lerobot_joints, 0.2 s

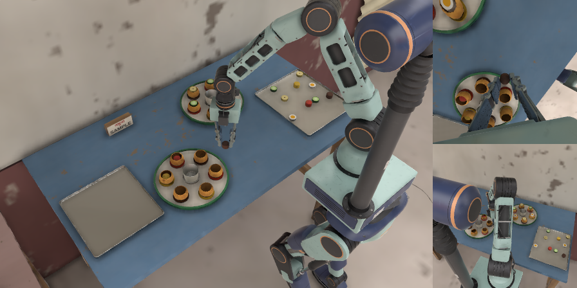R joints -13 30 20 113 -16 40 91, 416 216 102, 0 -1 -100, -75 -66 1, 26. Torso joints 379. Base. Camera -358 866 1217, 52 -41 -75, -63 -78 -1
{"j1.pos": -12.7, "j2.pos": 29.7, "j3.pos": 20.2, "j4.pos": 113.4, "j5.pos": -15.9, "j6.pos": 39.9, "j7.pos": 91.5, "grip.pos": 19, "t1.pos": 379.4, "forward.pos": 0.0, "left.pos": 0.0, "turn_left.pos": 0.0}

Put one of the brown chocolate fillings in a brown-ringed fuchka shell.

{"j1.pos": -19.6, "j2.pos": 32.1, "j3.pos": 19.9, "j4.pos": 109.1, "j5.pos": -15.7, "j6.pos": 41.6, "j7.pos": 97.1, "grip.pos": 19, "t1.pos": 379.5, "forward.pos": 0.0, "left.pos": 0.2, "turn_left.pos": 0.0}
